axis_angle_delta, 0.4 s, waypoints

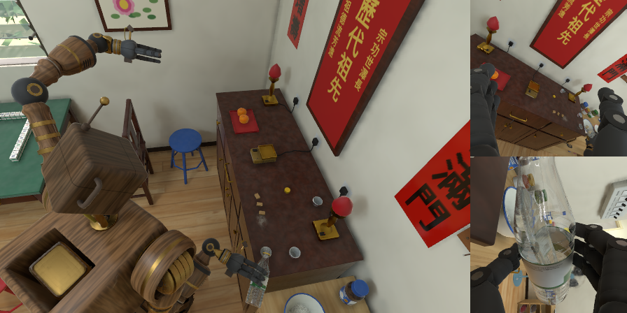R 287 -461 69, 9 -99 -13, -12 -14 98, 56, tips 0 -39 145, 23 34 146, 0 35 146, -23 35 146. L 663 355 586, 64 -73 -24, -55 -65 52, 126, tips 0 76 145, 23 -74 147, 0 -74 147, -23 -74 147. Camera -46 -501 1191, 55 33 -77, 56 -83 5

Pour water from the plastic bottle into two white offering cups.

right position: 0.2 0.0 -0.1; rotation: -0.21 0.98 0.04 3.8; gripper: 4.1; thumb: 0.0 1.9 -0.4; index: 0.0 -1.1 -0.2; middle: 0.0 -1.1 -0.2; ring: 0.0 -1.1 -0.2
left position: 0.0 0.0 0.0; rotation: -0.16 -0.03 -0.99 0.1
